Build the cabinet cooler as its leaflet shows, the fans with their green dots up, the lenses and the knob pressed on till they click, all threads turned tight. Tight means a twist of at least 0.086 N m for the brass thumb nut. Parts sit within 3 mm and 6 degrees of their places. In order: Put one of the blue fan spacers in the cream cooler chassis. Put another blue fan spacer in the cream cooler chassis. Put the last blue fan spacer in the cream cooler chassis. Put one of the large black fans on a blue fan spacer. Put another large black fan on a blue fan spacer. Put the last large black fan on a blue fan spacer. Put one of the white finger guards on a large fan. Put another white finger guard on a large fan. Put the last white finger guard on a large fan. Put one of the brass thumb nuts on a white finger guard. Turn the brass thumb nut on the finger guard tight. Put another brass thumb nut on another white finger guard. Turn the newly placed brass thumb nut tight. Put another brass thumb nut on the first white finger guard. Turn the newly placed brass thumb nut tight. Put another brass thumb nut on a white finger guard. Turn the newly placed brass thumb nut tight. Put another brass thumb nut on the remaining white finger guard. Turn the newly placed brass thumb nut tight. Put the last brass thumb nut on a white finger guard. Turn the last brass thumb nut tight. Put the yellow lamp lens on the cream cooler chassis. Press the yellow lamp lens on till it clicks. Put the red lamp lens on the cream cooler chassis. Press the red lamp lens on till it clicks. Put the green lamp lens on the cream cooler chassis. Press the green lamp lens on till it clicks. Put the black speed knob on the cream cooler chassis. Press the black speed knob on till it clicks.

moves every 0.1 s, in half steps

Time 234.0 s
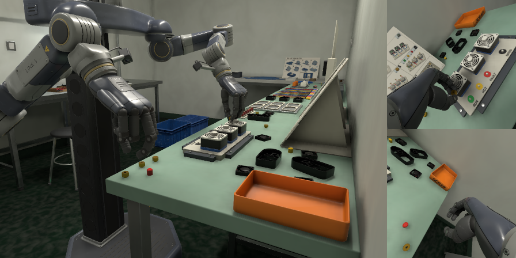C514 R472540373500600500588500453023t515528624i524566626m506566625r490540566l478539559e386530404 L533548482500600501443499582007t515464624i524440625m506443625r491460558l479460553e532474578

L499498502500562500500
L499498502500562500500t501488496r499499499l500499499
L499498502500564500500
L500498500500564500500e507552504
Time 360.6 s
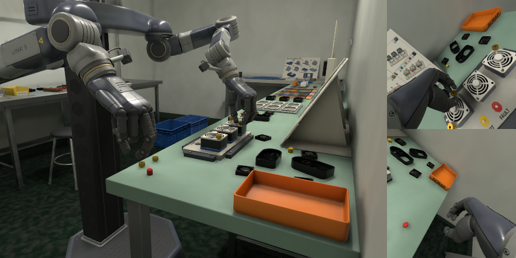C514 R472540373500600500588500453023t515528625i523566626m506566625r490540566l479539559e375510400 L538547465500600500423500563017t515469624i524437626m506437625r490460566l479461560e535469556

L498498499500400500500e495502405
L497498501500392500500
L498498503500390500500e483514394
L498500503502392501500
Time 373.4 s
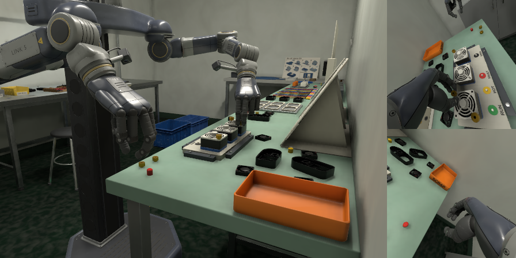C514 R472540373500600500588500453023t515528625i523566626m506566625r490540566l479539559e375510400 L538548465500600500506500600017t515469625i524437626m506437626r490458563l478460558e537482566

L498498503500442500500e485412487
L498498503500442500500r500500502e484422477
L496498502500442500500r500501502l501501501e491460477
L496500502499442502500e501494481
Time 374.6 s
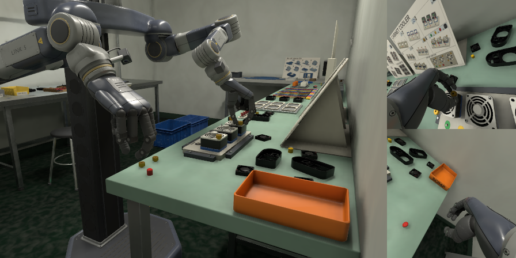C514 R472540372500600500588500453023t515528625i523566626m506566625r490540566l479539559e375510400 L538547464501600499401500484017t515469625i524437626m506437626r490459566l479461560e533471534

L495500504502436501500
hold
L499500504500496500500
Lt500495500i500505500m500505500
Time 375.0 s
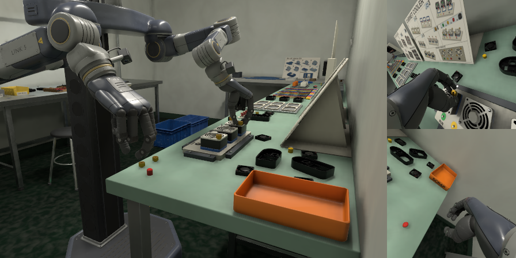C514 R472540373500600500588500453023t515528625i523566626m506566625r490540566l479539559e375510400 L538547465500600499406500466017t515469625i524437626m506437626r490459566l479461560e531474528

Li500506500m500506500
Lt500494500i500506500m500506500
Lt500496499i500503499m500502499r500500499
Lt501492497i499504498m500503498r500500497l500500498
Lt501491496i499505497m500503497l501500497
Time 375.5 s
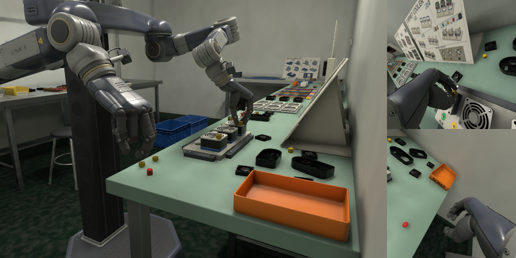C514 R472540373500600500588500453023t515528625i523566626m506566625r490540566l479539559e375510400 L538547465500600499406500466008t515465624i524441626m506442626r490459565l479461559e531474528

L499498502500508500500t501492497r500500497
L499498502500546500500t501490497i499506498m499504498r500500497l501499497e508482534
L501496503500588500500m499505498r500500497
L501496503500606500500t501489496r500500497l500500498e518480594
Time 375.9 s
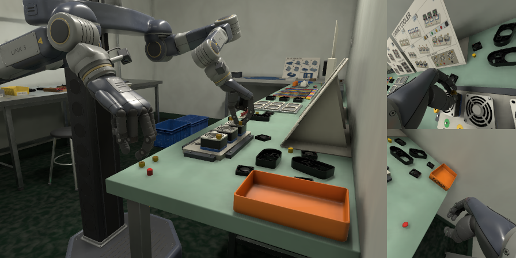C514 R472540372500600500588500453023t515528625i523566626m506566625r490540566l479539559e375510400 L538548465500600500400500500007t515464624i524441625m506442625r490460561l479460555e533471536

L501498503500608500500t501488496i498507498m500506498r500500497l500500498e514484601
L501498503498606499500m500505498l500500498
L499498502500604500500r500499497l500499498e501496588
L499498502499588502500e495492564
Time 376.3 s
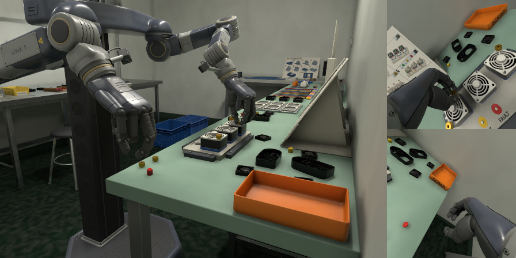C514 R472540373500600500588500453023t515528625i523566626m506566625r490540566l479539559e375510400 L538548465500600501431499573006t515463624i523442625m506442625r490459558l479460553e535469556

L499498502497570501500
L499498502497562501500r499499499l500499499
L500498500500560500500
L500498500500560500500e508544520
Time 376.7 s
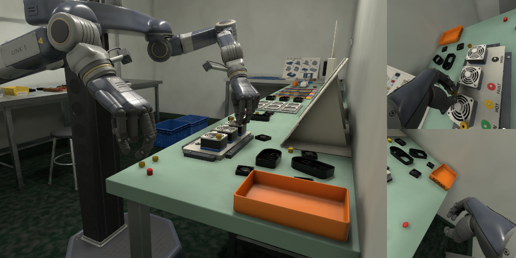C514 R472540373500600500588500453023t515528625i523566626m506566625r490540566l479539559e375510400 L538548465500600501475499597006t515464624i523442625m506443625r490458557l478459552e535473565

L500498500500562500500t501487496r500499499l500499499
L499498502498562499500e511574502
L499498502498572499500
L499498502500584500500e509568462
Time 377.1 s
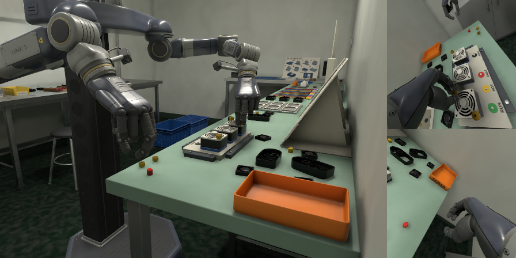C514 R472540373500600500588500453023t515528625i523566626m506566625r490540566l479539559e375509400 L538547465501600500524500597006t515464624i523442625m506443625r490457556l478458551e537488566

L500498500502594501500
L500498500502602501500e504530406
L497498501500608500500
L497498501501610498500e487494377
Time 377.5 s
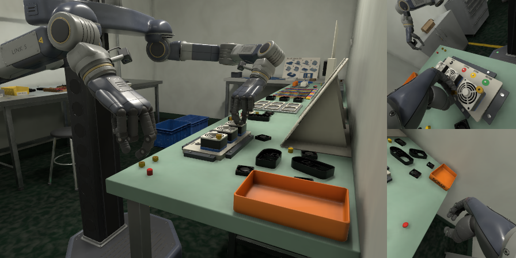C514 R472540373500600500588500453023t515528625i523566626m506566625r490540566l479539559e375510400 L539547465500600499584500555006t515464624i523441625m506443625r490457556l478458551e538495548

L497498501501612498500
L497498501501612498500
L497496501503594499500e457482389
L496496502503550499500
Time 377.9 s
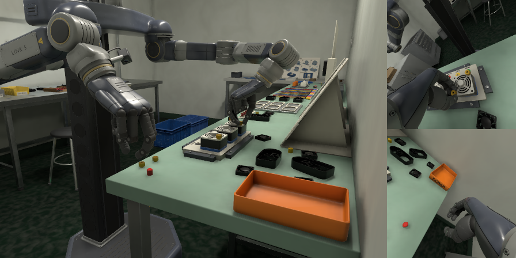C514 R472540372500600500588500453023t515528625i523566626m506566625r490540566l479539559e375510400 L539548464499600499598500479006t515464624i523441625m506443625r490457556l478458551e532493523

hold
hold
hold
Lt499492497i499505498m500502499
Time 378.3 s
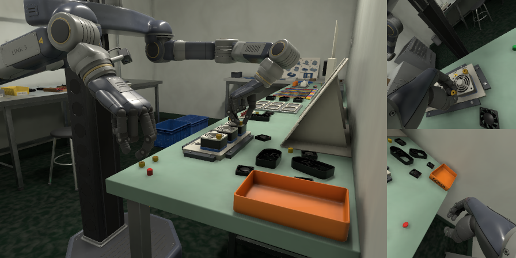C514 R472540373500600500588500453023t515528625i523566626m506566625r490540566l479539559e375510400 L539548464499600499596501473007t516464624i523441625m506443624r490457556l478458551e531492521

Lt500499500i500501500m500501500
Lt500501500i500499500m500499500
Lt500502500i500497500m500497500
Lt500503500i500496500m500496500
hold
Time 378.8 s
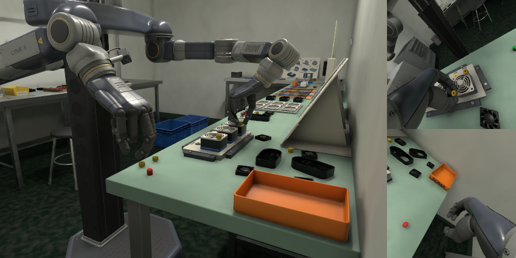C514 R472540373500600500588500453023t515528625i523566626m506566625r490540566l479539559e375510400 L538547464499600499596500473012t516467625i523439625m506441625r490457556l478458551e531492521

hold
Lm500499500r500501502l500501502
L499500504501484498500m500499500r500501504l500501503
L499500504501442498500t499501500r500503505l501502506
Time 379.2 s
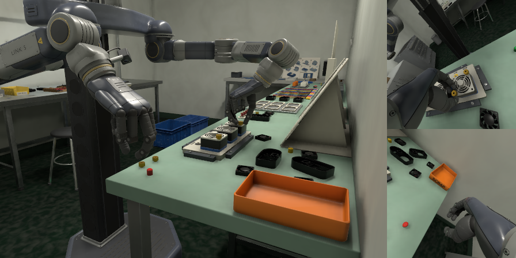C514 R472540372500600500588500453023t515528625i523566626m506566625r490540566l479539559e375510400 L538547464500600500597500478016t516468625i524437626m506439625r490458558l478459552e531492522

L499500504500406500500r500501506l500501503
L501498506497392501500l501502504e533514622
L499498504497388501500m501499501r500499503l501501503
L497498505499388502500r500500503l501501503e511498619
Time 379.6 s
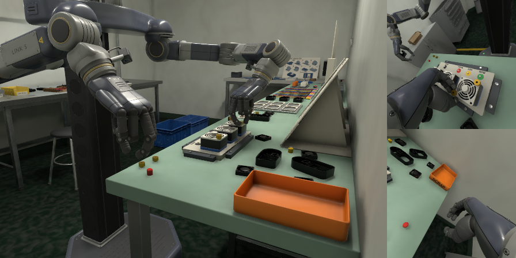C514 R472540373500600500588500453023t515528625i523566626m506566625r490540566l479539559e375509400 L539548465501600500585499552017t515469625i524437626m506438625r490459564l479461558e538495547

L496498502499392502500
L496498502497400501500l500500501e497464583
L496498502497408501500e492428558
L498500503498422499500
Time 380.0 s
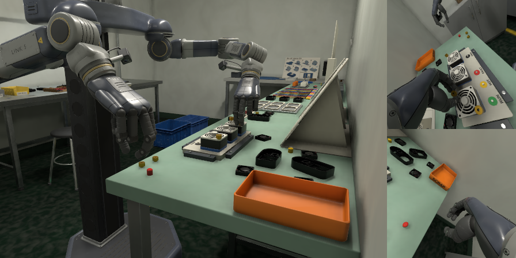C514 R472540373500600500588500453023t515528625i523566626m506566625r490540566l479539559e375510400 L538547465500600500525500597017t515469625i524437626m507437626r490460566l479461559e537486565

L499500502498434499500
L499498502498440499500e486416485
L498500503500442500500e485426475
L496498502499444502500e490456479
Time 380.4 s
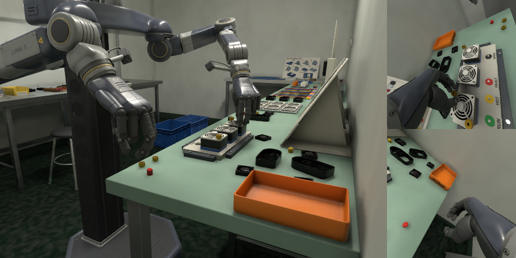C514 R472540373500600500588500453023t515528625i523566626m506566625r490540566l479539559e375510400 L538548465501600501478500598017t515469625i524437626m507437626r490460566l479461559e534468563

L496498502499442502500e500492483
L499500502500442500500e508518481
L500500500498436499500
L500498500498420499500
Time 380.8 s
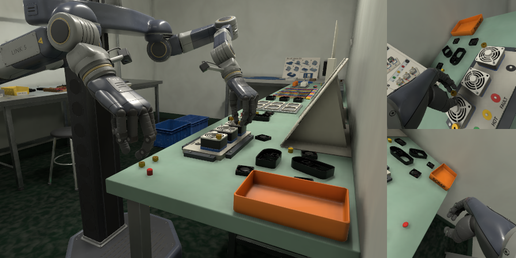C514 R472540373500600500588500453023t515528625i523566626m506566625r491540566l478539559e375510400 L538548465500600500438500578017t515469624i524437626m507437626r490460566l478461560e535469559

L500496500500408500500e499498420
L497498501500398500500
L499498502500392500500e487510394
L498500503500390500500
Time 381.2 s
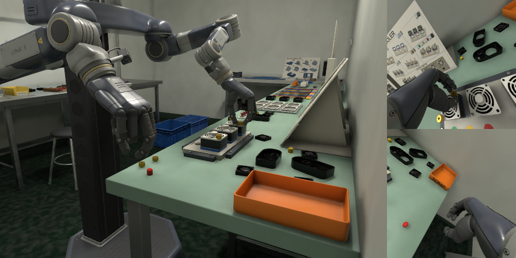C514 R472540373500600500588500453023t515528625i523566626m506566625r490540566l479539559e375510400 L538547464500600499401500514017t515469624i524437626m507437626r490460566l479461560e534470540

L496500502502398501500e480522409
L495500504502436501500
hold
hold
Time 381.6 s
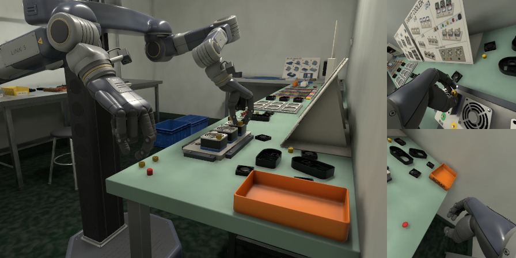C514 R472540372500600500588500453023t515528625i523566626m506566625r490540566l479539559e375510400 L538547464500600499406500466017t515469624i524437626m507437626r490460566l479461559e531473528

Lt500495500i500505500m500505500
Li500506500m500506500
Lt500495500i500506500
Lt501497499i500503499m499502499
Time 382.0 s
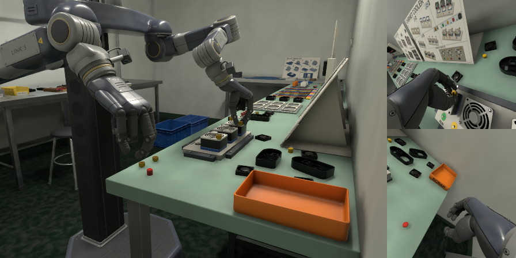C514 R472540373500600500588500453023t515528625i523566626m506566625r490540566l479539559e375510400 L538547465500600500406500466010t515466625i524441626m507441626r490460566l479461559e531473528

L497500501500500500500t501491497i499504498m499504497r500500498l500500498
Lt502488495i499506497m499505496r500500497l501500497
L499500502500508500500m500505497
L501498503500546500500t502489496i498508497r500500497l501499497
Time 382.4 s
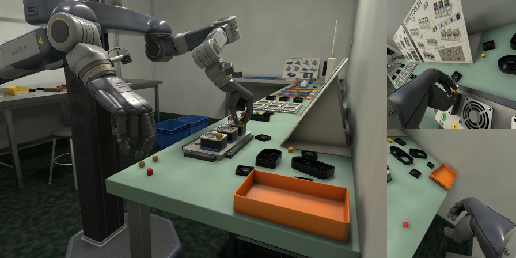C514 R472540372500600500588500453023t515528625i523566626m506566625r490540566l479539559e375510400 L537548465500600500404500473007t515464623i524441625m506443624r490460563l479461557e531473528

L502498501500586500500t501488496r500500497e517478572
L502498501500606500500l500500498
L501498503500610500500r500500497l500500498e514486604
L501498503499606502500l500500498e508492602
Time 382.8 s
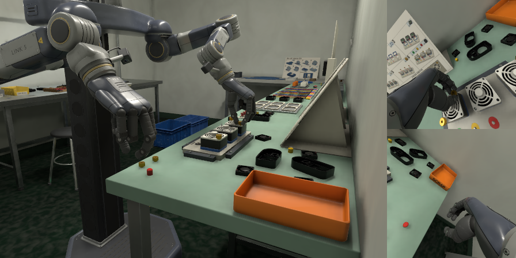C514 R472540373500600500588500453023t515528625i523566626m506566625r490540566l479539559e375510400 L538548465500600501413499550007t514464624i523441625m506443624r490460560l479460554e535469547

L499498502499602502500e501492588
L499498502497588501500t503488496r500499498l500499498e496490567
L499498502497572501500
L497498501498562499500
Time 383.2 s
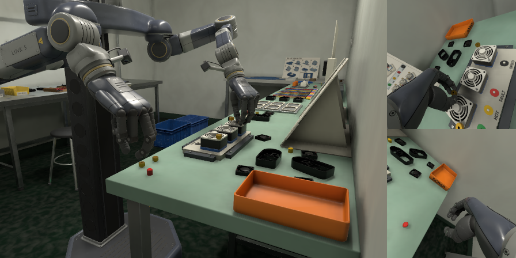C514 R472540373500600500588500453023t515528625i523566626m506566625r490540566l479539559e375510400 L538548465500600501454499589007t514464624i523441625m506443624r490459558l479459552e534468562

L498498499498560499500m500504499r499499499l500499499
L500498500500562500500e510552521
L499498502500562500500
L497498501500562500500t501487496r500499499e511572502
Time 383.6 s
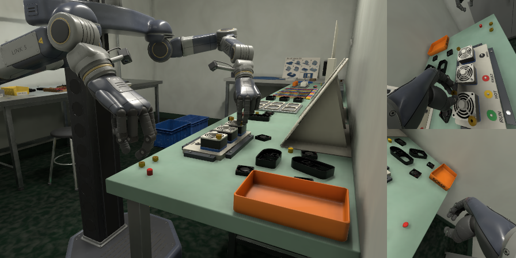C514 R472540373500600500588500453023t515528625i523566626m506566625r490540566l479539559e375510400 L538548465500600500504500600007t515464624i523441625m506443625r490458557l478458551e536479567

L497498501500570500500
L497498501500584500500e509566462
L497498501500594500500
L497498501500602500500e504530409
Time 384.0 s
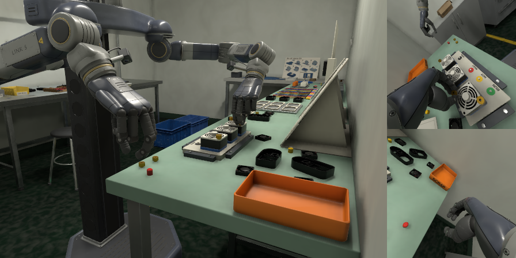C514 R472540373500600500588500453023t515528625i523566626m506566625r490540566l479539559e375510400 L539548465500600500563500577007t514464624i523441625m506443625r490458556l478458551e538493559

L497500501500608500500
L497498501501610498500e487500377
L497498501501612498500
L496498502504612498500e460484367
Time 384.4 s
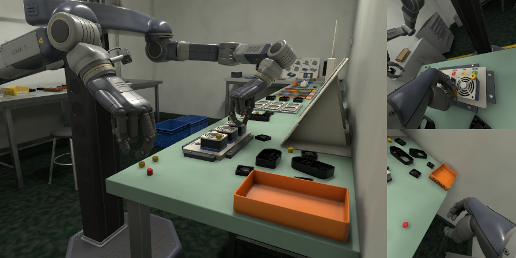C514 R472540373500600500588500453023t515528625i523566626m506566625r490540566l479539559e375510400 L539548464499600498600501505007t514464624i523441625m506444625r490458556l478458551e536495535

L498498503504592498500
L498496503503550499500
L499496504501516498500
Lm500501500r500499499
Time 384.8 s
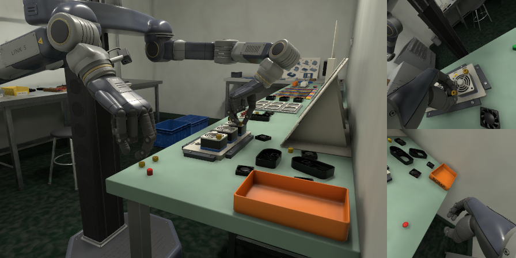C514 R472540373500600500588500453023t515528625i523566626m506566625r490540566l479539559e375510400 L538548464499600499596501472007t515464624i523441625m506444624r490458556l478458551e530493521

hold
Lt501491497i499506498m500499500
Lt501493498i499505499
Lt500497499i500502499
Lt500501500i500500499
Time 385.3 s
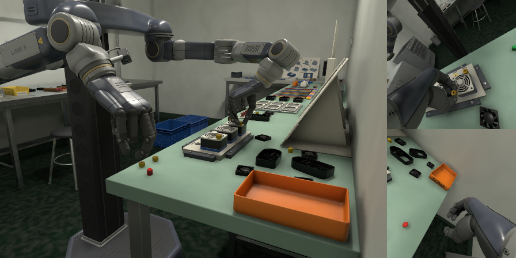C514 R472540372500600500588500453023t515528625i523566626m506566625r490540566l479539559e375510400 L539548464500600499596500473008t514465624i524440625m506443625r490457556l478458551e530493520

L497498505t500502500i500499500m500499500
Lt500503500i500497500m500497500
hold
Li500499500
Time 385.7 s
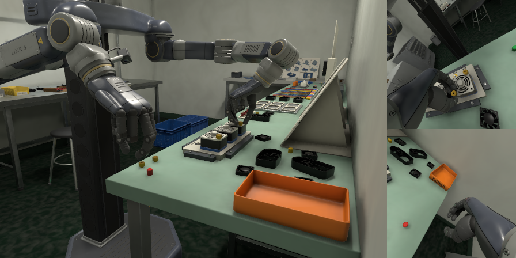C514 R472540373500600500588500453023t515528625i523566626m506566625r490540566l479539559e375510400 L538547464500600500596500473014t514468624i524437625m506440625r490457556l478458551e531493521

hold
L499500502500496500500m500498500r500501502l500501501
L501500503500462500500t501501500r500502506l501502505e516502530
L499500504500420500500r500502504l500501504
L500498507500396500500m500499500r500502507l500501503e537514617
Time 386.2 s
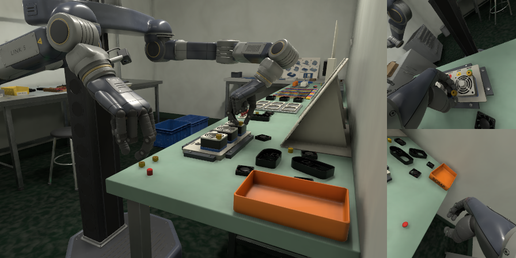C514 R472540372500600501588500453023t515528625i523566626m506566625r490540566l479539559e375510400 L538548464500600500600500502016t515468624i524438625m506438625r490459560l479460555e534494530

L498498506498390499500l501502503
L498498503497390501500r500500504l501502503e517504621
L496498502497390501500r500500502
L496498502497394501500e500472597
